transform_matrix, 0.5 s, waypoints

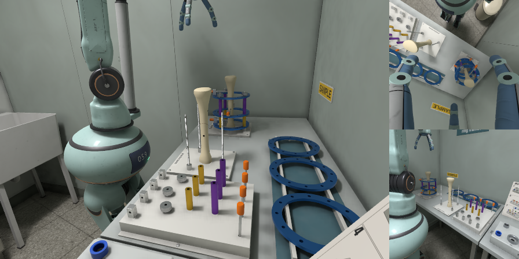R 289 191 464, 0 0 -100, 0 100 0, 142, tips 0 -82 147, 71 41 147, -71 41 147. Base. Camera 545 -685 349, -29 90 -33, 96 29 -6
matrix: -1.000 0.000 0.004 0.289 0.000 1.000 0.001 0.191 -0.004 0.001 -1.000 0.464; gripper: 0.142; thumb: 0.000 -0.082 0.147; index: 0.071 0.041 0.147; middle: -0.071 0.041 0.147
base: 0.000 0.000 0.000

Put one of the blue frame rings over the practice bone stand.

matrix: -0.998 0.059 0.004 0.312 0.059 0.998 0.000 0.188 -0.004 0.001 -1.000 0.436; gripper: 0.123; thumb: 0.000 -0.070 0.147; index: 0.060 0.034 0.147; middle: -0.060 0.034 0.147
